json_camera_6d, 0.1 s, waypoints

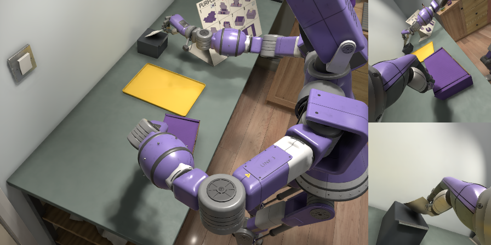R -88 -434 1509, -61 1 79, -41 -86 -31, 0, tips 15 41 123, 21 53 125, 4 54 124, -12 51 121. L -80 79 1063, -7 62 78, -20 76 -62, 0, tips 14 -39 124, 21 -48 125, 4 -49 125, -13 -51 122. Base. Camera 994, 8 -66 -75
{"right": {"position": [-0.088, -0.434, 1.509], "rotation": [-0.676, 0.518, -0.524, -0.413, -0.856, -0.312], "gripper": 0.000, "thumb": [0.015, 0.041, 0.123], "index": [0.021, 0.053, 0.125], "middle": [0.004, 0.054, 0.124], "ring": [-0.012, 0.051, 0.121]}, "left": {"position": [-0.080, 0.079, 1.063], "rotation": [0.977, 0.199, -0.074, -0.202, 0.761, -0.617], "gripper": 0.000, "thumb": [0.014, -0.039, 0.124], "index": [0.021, -0.048, 0.125], "middle": [0.004, -0.049, 0.125], "ring": [-0.013, -0.051, 0.122]}, "base": [0.000, 0.000, 0.000]}

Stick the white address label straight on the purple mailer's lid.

{"right": {"position": [-0.091, -0.447, 1.493], "rotation": [-0.670, 0.522, -0.528, -0.417, -0.853, -0.314], "gripper": 0.000, "thumb": [0.016, 0.047, 0.121], "index": [0.020, 0.047, 0.123], "middle": [0.004, 0.052, 0.123], "ring": [-0.012, 0.052, 0.121]}, "left": {"position": [-0.081, 0.077, 1.063], "rotation": [0.979, 0.195, -0.067, -0.194, 0.763, -0.617], "gripper": 0.000, "thumb": [0.014, -0.043, 0.123], "index": [0.021, -0.049, 0.125], "middle": [0.004, -0.049, 0.125], "ring": [-0.013, -0.052, 0.122]}, "base": [0.000, 0.000, 0.000]}
